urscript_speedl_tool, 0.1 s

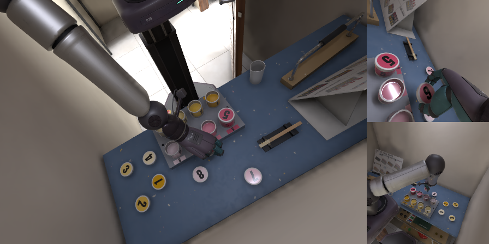R -69 590 175, 0 100 -1, 92 0 -39, 50, tips 15 14 124, 24 79 125, 5 80 125, -10 42 56, -22 41 51. Base. Camera 697, -23 88 41, 97 25 0

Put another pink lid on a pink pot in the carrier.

speedl(in_tool([0.184, -0.068, -0.041, 0.01, 0.00, 0.06]), a=5)
rq_move(161)
set_thumb([0.000, 0.000, 0.000])
set_index([0.000, 0.000, 0.000])
set_middle([0.000, 0.000, 0.000])
set_ring([0.000, 0.000, 0.000])
set_little([0.000, 0.000, 0.000])
set_base([0.000, 0.000, 0.00])
